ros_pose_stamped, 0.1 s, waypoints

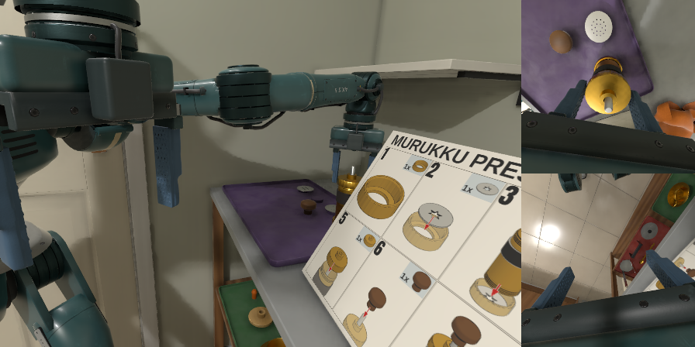R 416 14 230, 0 0 -100, 0 100 0, 110. L 466 570 129, 0 0 -100, 98 17 0, 64. Camera 628 -105 330, -50 82 -28, 85 53 3
right_pose: {position: {x: 0.4157, y: 0.0138, z: 0.2298}, orientation: {x: 0.000, y: 1.000, z: 0.000, w: 0.000}}
right_gripper: {position: 0.1100}
left_pose: {position: {x: 0.4662, y: 0.5697, z: 0.1290}, orientation: {x: -0.643, y: -0.766, z: -0.001, w: 0.001}}
left_gripper: {position: 0.0635}

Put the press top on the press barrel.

right_pose: {position: {x: 0.4162, y: 0.0155, z: 0.2299}, orientation: {x: 0.002, y: 1.000, z: 0.000, w: 0.000}}
left_pose: {position: {x: 0.4661, y: 0.5701, z: 0.1239}, orientation: {x: -0.854, y: -0.520, z: -0.002, w: 0.003}}
left_gripper: {position: 0.0475}
